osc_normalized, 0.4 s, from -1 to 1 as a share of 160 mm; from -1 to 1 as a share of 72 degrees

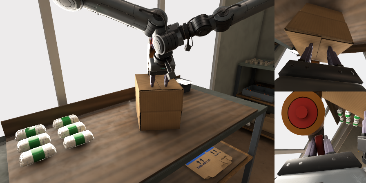R 447 -41 1238, 49 81 -33, -75 19 -63, 26. L 353 -23 1081, 49 -12 -86, 25 97 0, 49. Base. Camera -332 300 1325, 89 -29 -35, -32 -95 -3

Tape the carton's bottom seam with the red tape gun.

[-0.055, 0.013, 0.000, 0.000, 0.000, 0.000, 1.00, 0.005, 0.015, 0.036, 0.002, 0.002, -0.002, -0.03, 0.000, 0.000, 0.000]
